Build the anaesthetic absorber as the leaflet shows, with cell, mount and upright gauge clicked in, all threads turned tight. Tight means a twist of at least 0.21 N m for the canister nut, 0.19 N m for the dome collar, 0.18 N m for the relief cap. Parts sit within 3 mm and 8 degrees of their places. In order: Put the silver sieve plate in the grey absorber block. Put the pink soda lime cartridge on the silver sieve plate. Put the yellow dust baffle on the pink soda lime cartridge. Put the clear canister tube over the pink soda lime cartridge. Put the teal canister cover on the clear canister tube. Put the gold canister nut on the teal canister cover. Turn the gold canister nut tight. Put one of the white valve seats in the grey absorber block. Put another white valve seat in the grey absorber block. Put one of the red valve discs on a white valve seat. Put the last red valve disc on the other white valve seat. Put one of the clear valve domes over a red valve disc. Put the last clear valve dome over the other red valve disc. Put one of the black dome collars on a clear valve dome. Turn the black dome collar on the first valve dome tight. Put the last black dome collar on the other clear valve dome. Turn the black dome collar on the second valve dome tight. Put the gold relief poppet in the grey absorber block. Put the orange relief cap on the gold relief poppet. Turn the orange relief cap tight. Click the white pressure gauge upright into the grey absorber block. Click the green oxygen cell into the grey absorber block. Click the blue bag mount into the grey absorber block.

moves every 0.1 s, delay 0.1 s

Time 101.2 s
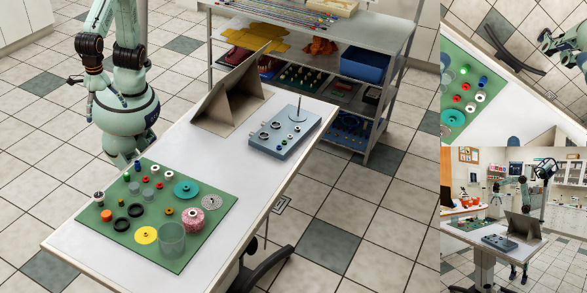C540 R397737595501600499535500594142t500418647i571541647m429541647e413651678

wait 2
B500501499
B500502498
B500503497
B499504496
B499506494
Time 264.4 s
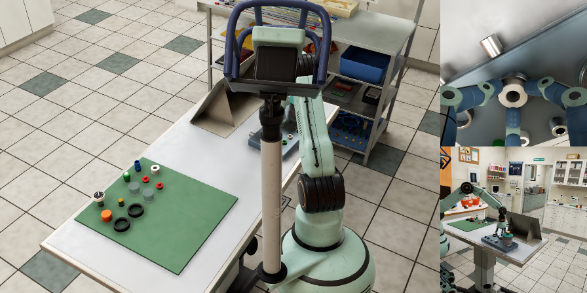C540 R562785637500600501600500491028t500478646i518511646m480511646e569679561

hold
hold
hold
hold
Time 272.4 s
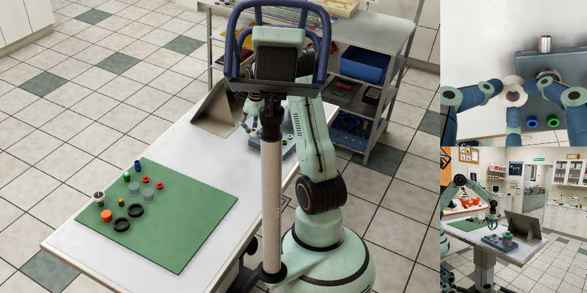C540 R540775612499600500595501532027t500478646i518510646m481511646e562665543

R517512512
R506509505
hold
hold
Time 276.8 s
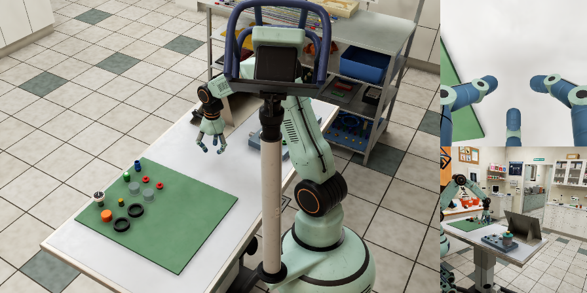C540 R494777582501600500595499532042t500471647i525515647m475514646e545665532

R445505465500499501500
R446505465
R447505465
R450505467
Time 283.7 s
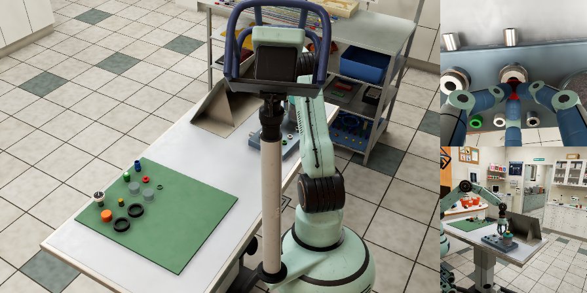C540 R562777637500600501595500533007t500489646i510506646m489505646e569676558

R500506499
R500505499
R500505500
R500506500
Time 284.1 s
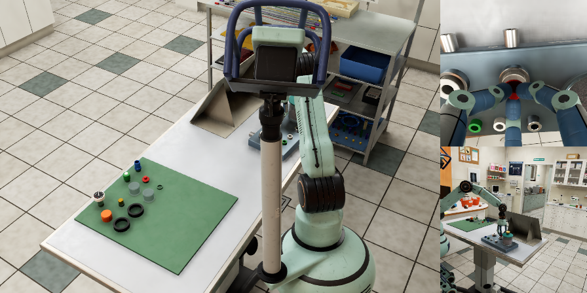C540 R562779636500600500595500533007t500489646i510506646m489505646e569677559

R500506500
R500505500
R500504500
Ri493495496m508495496
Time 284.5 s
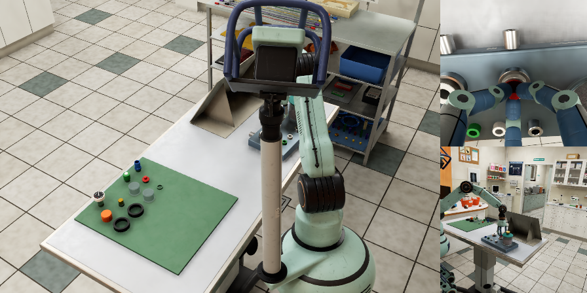C540 R562781637500600500595500533007t500489646i510506646m490505646e569678560

R500500500t500507497i492494496m510495495
Rt500508496i491493495m511494494
hold
Ri490494494
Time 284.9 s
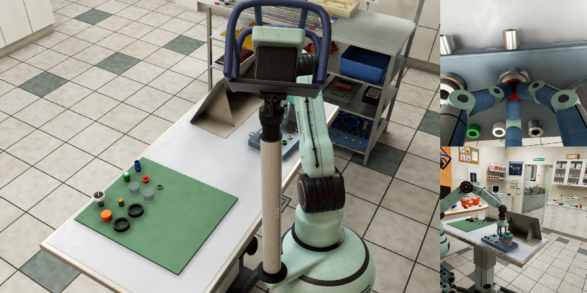C540 R562781637500600501595500533007t500489646i510506646m490506646e569678560

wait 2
Rm510494494
Rt500504499i496497498m505497498
R500500500500499500500t500499500i501500500m499500500
Rt500498500i502501500m498501500
R500499500t500496500i503502500m496502500
R500490500t500493500i505503500m495503500
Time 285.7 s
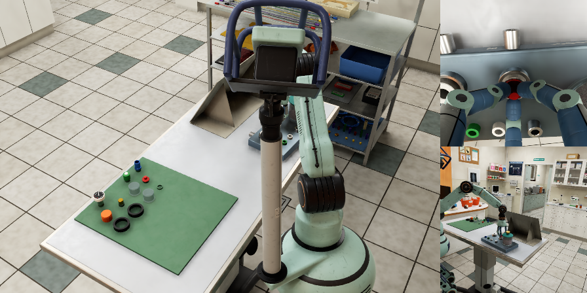C540 R562781636500600501594500533011t500487647i512507646m488507647e569678560

R499479499
R495476494500501500500
R488478486t500499500
R477485473
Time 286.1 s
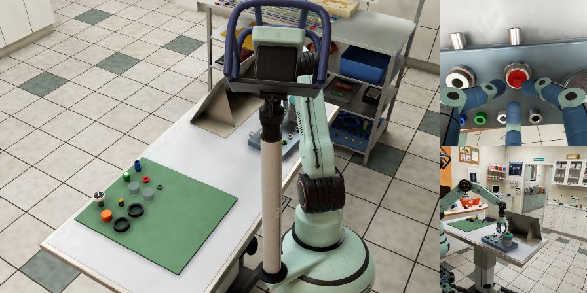C540 R560773635500600501595500533022t500481647i516509646m484509647e569675557

R468492463
R463499457
R461503454
R460505453
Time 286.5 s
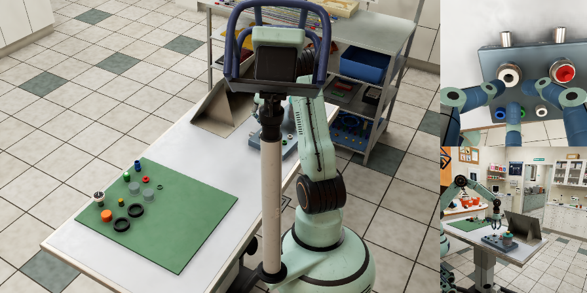C540 R546771618500600501595499533022t500481647i517509646m484509647e565666546

R460505454499501500500
R458505456
R455505459
R451505462
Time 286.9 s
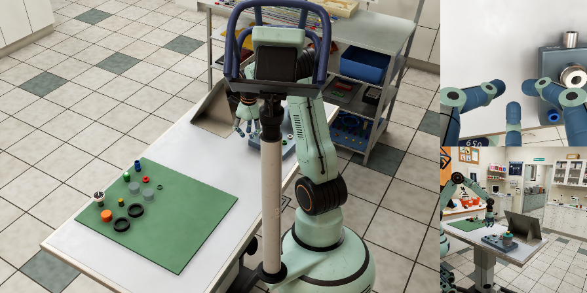C540 R528773599501600501595499532022t500481647i517509646m484509647e560661535

R450505466
R449506469499501501500
R446506471
R445506474
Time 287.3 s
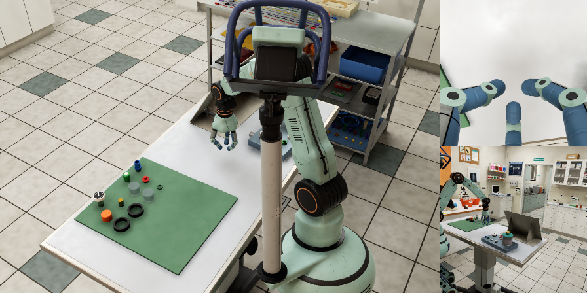C540 R506775584501600500595499531022t500481647i517509646m484509647e553661530

R444505475500500501500
R442506477
R442506479500501501500
R442506481
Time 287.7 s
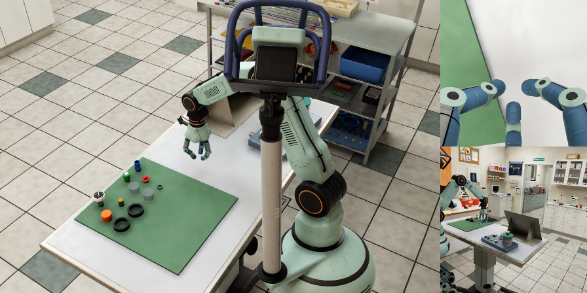C540 R481778573501600500595499531022t500481647i517509646m484509647e541665530

R441505482
R441505483
R442505485
R444506487
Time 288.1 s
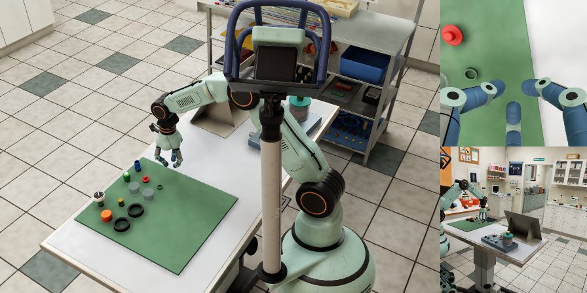C540 R456780565501600500595499530022t500481647i517509646m484509647e526675529

R449505488
R461504491
R472503494
R486501498500501501500
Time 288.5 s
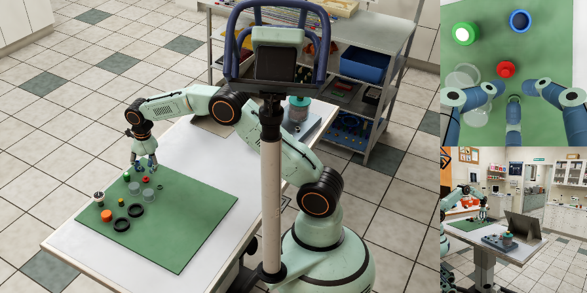C540 R436782560501600500595499530022t500481647i517509646m484509647e512688529

R496500499
hold
hold
R500512501
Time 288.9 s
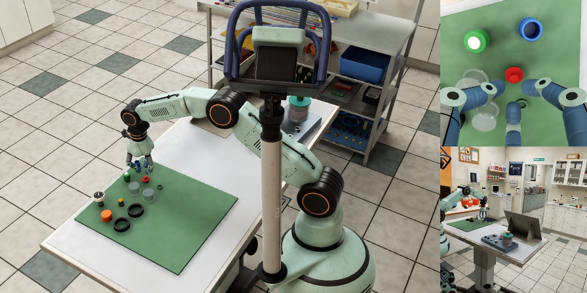C540 R434782560500600500596500529022t500481647i517509646m484509647e510691528

R500523501
R500524501
R500518500
R500510500
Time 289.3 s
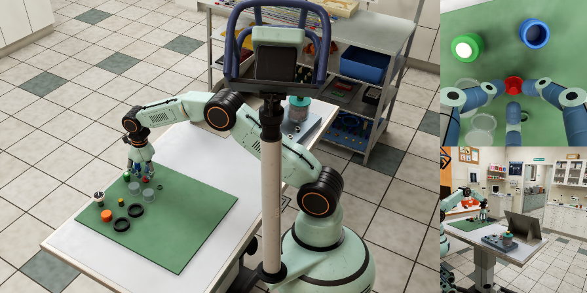C540 R434790560500600500596500529022t500481647i517509646m484509647e509694529

hold
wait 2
Rt500505500i496498500m505498500
hold
Rt500505500i496498500m505497500
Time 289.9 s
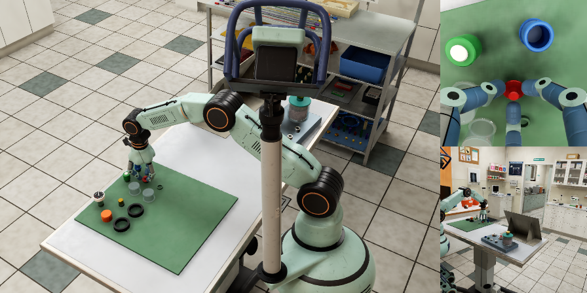C540 R434791560500600500596500529020t500482647i516509646m484509647e508695529

Rt500505500i496498500m505497500
Rt500505500i496498500m505497500
Rt500505500i496498500m505497500
Rt500502499i497498499m504497498
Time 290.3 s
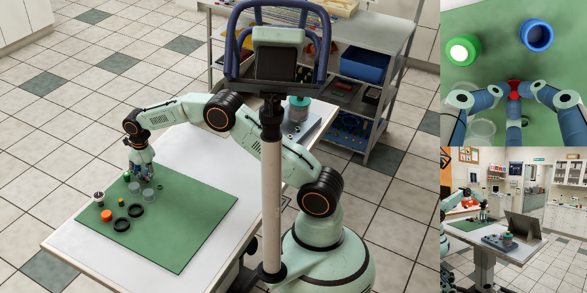C540 R434791560500600500596500529009t500488647i512507647m490506647e508695529

Rt500506496i493495495m508495494
Rt500509494i488493492m513492491
Rt500510494
R500494500
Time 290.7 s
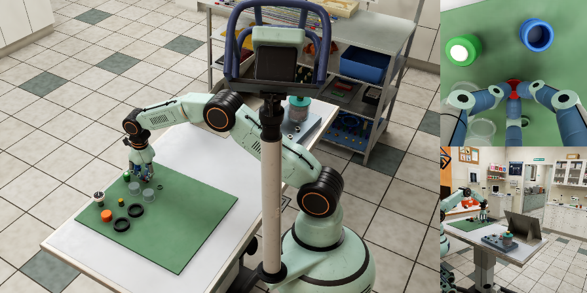C540 R434791560500600500596500529007t500489646i511506646m491506647e508695529

R500484500t500506497i492496496m508495495
R506477502
R517476505
R532480509
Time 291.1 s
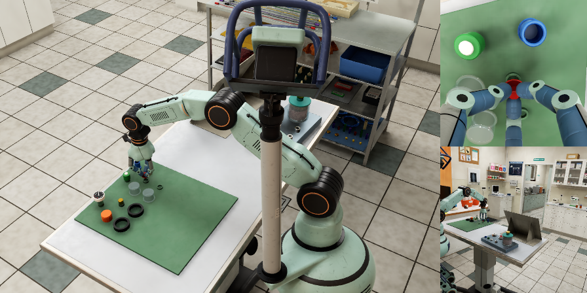C540 R435786561500600500596500529007t500489646i511506646m491506647e510691529

R546486513
R556491516t500507497m509494495
R559495517i490495495m511493494
R560497518500499499500t500509496i489494494m512493493
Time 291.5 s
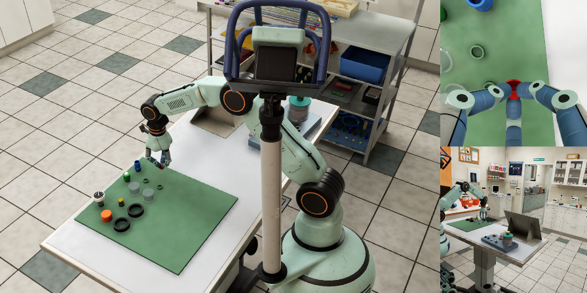C540 R453779566499600500596501529007t500489646i511506646m491506647e523678530

R558498519i489494493
R558499521t500509495
R557499524
R556498527i489494494
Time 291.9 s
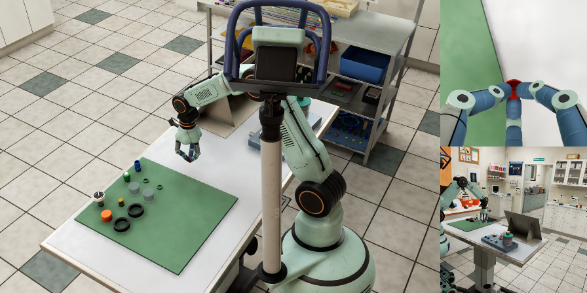C540 R479778574499600500595501530007t500489646i511506646m491506647e538668531

R554498528
R553498529
R552498532500499499500
R552498534
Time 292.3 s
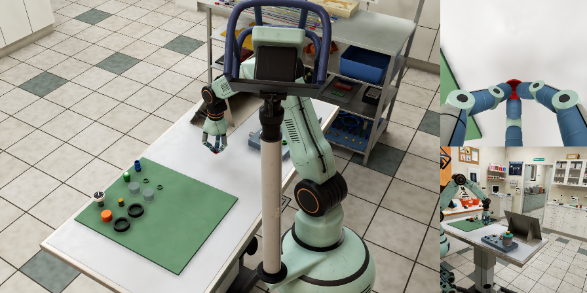C540 R503778586499600500595501530007t500489646i511506646m491506647e549663533

R551499534
R550499535
R550499536
R548498535
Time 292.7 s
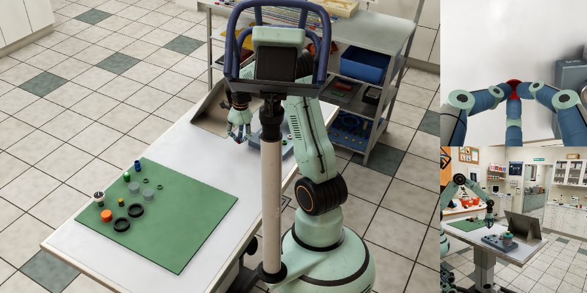C540 R525777601499600500595501531007t500489646i511506646m491506647e557663538

R545498533
R536499528
R527499521
R516500513t500507497i490495495m510493494
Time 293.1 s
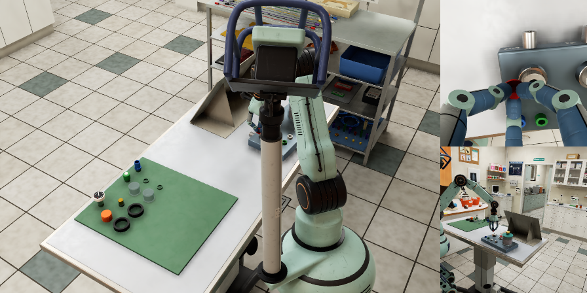C540 R544776615500600500595500531007t500489646i511506646m491506647e563666544

R507500506t500506497i492496496m508494495
R501500501500500500500
Rt500506497
hold
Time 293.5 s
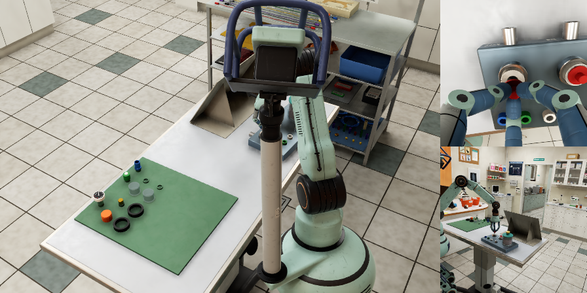C540 R549776619500600500595500531007t500489646i511506646m491505647e565667546

R499501500
R499503499
R499505499
R499505500
R499505500
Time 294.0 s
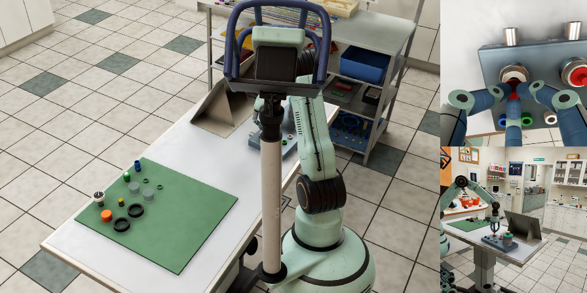C540 R548777618500600500595500531007t500489646i511506646m491505647e564667547

R500505500
R500506500
R500505500
R500505500
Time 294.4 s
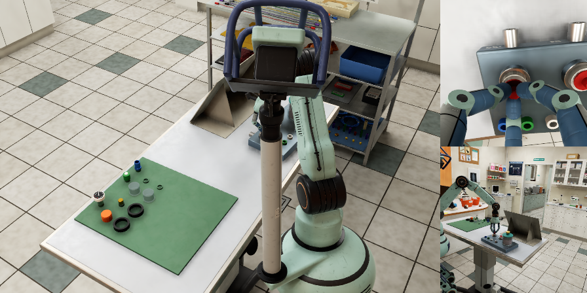C540 R548780618500600500595500531007t500489646i511506646m491505647e564668548

R500505500
R500504500
hold
Rt500507497m510494494
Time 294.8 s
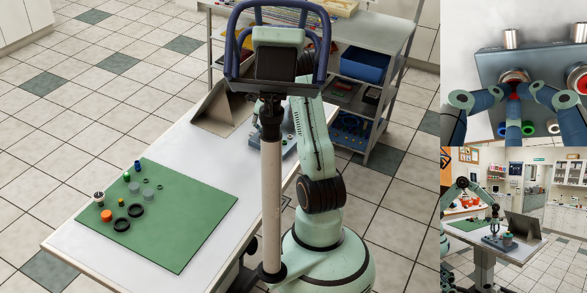C540 R548782618500600500595500531007t500489646i511506646m490505647e564669549

Rt500508496i491495495m511493493
Ri490495495
Rt500504498i495497498m506496497
R500501501500499500500t500499500i500500501m500500501
Rt500498500i502501500m498501500
Rt500496500i504502500m496502500
R500495500t500490500i509506499m490506499
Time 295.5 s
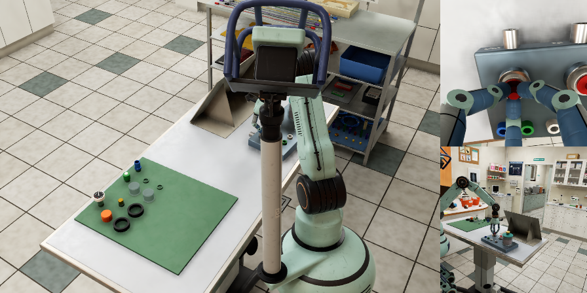C540 R548781618500600500595500532009t500487646i512507647m490506647e564669549

R500484500t500479500i518511500m478513499
R497477498500501500500t500483500i515509500m482511499
R492477494m489506500
R481481486t500497500m497502500
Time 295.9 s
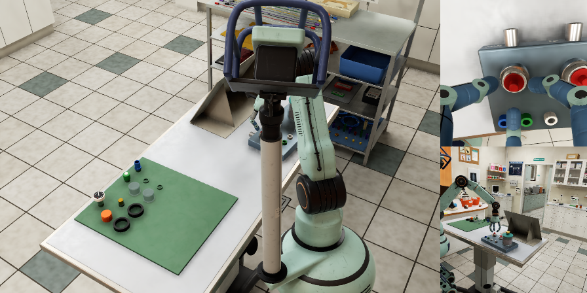C540 R548776618500600500595500531045t500469646i526515646m473516646e564667546

R469488477m500500501
R459494470
R454500465
R452503464500500500500
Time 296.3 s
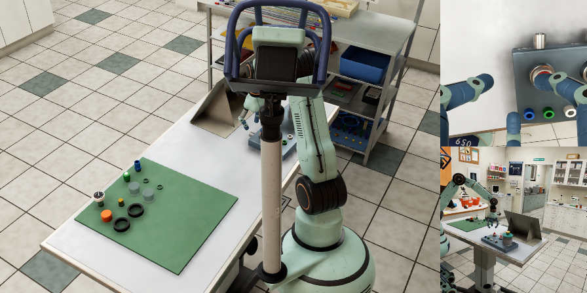C540 R536770609500600500595500531052t500466646i530517646m470517646e561663539

R452505464
R452505465
R452506465
R452506464
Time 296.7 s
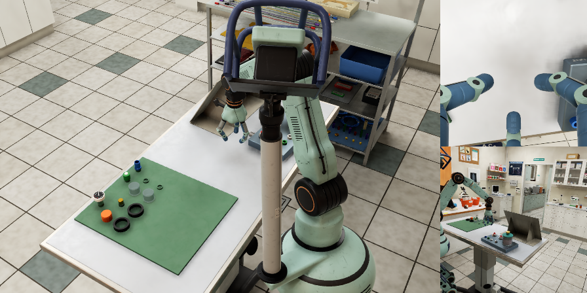C540 R515772594501600501595499531052t500466646i530517646m470517647e555661533

R452505464
R452505464
R451505464
R452506465
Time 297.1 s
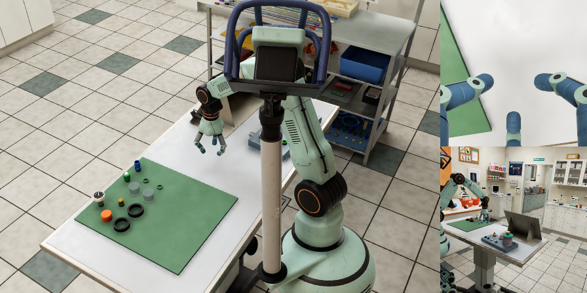C540 R494774578501600501595499531052t500466646i530517646m470517647e547662529

R452505465500501501500
R453505465
R452505465
R452506465
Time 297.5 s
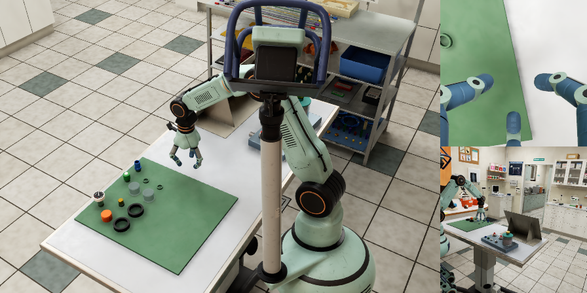C540 R473776562501600501595499530052t500466646i530517646m470517647e536666526

R452506464
R454505466
R457505469
R464504474
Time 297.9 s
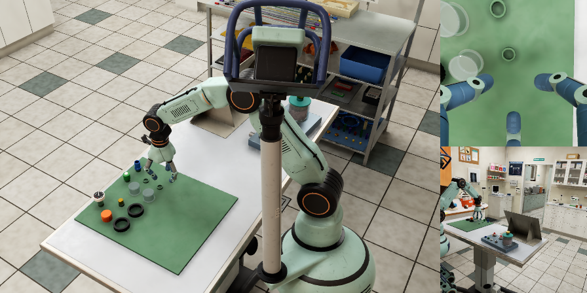C540 R452779547501600500595499530052t500466646i530517646m470517647e523673521

R474503480
R484502488
hold
hold
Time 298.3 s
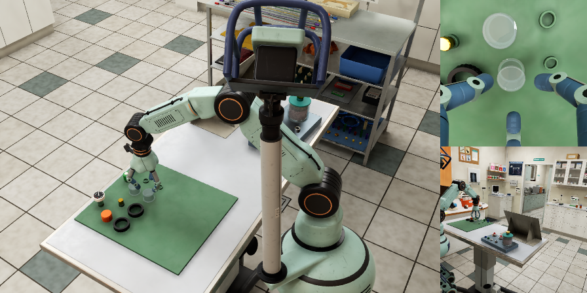C540 R440780538500600500595499530052t500466646i530517646m470517647e516679518

hold
hold
R500507500
R500515500
